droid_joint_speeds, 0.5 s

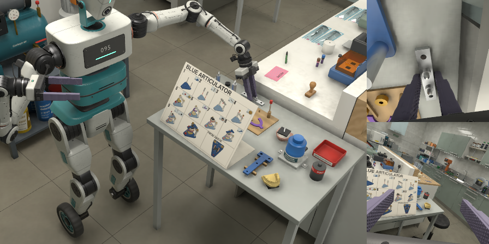R joints 5 40 54 136 -63 81 -28, 341 -254 1247, 59 80 -7, 79 -57 23, 128. L joints 82 87 -104 74 101 -46 -12, 456 644 858, 39 3 -92, -7 100 0, 28. Torso joints 386. Base. Camera 1530 -913 2218, -54 54 -64, 68 73 5

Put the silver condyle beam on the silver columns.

[0.00, 0.00, 0.00, 0.00, 0.00, 0.00, 0.00, 0.00, 0.08, 0.08, 0.10, 0.09, -0.10, -0.17, 0.06, 1.00, 0.000, 0.000, 0.000, 0.000]
